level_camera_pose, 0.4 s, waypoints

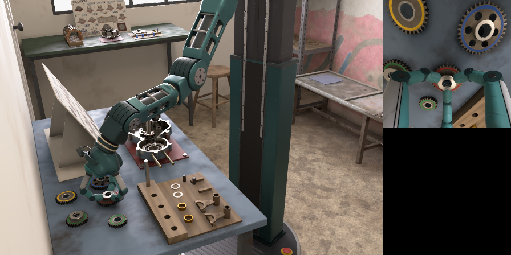R -249 636 897, 0 100 0, 91 0 41, 28, tips 0 -23 135, 19 11 135, -19 11 135. Base. Camera 1451, -1 43 90, 100 3 0
R438659474500600500591500541028t500500500i500500500m500500500 B500500500

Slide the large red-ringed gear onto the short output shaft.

R440636487500600500597500524013t500508495i489493493m511493492
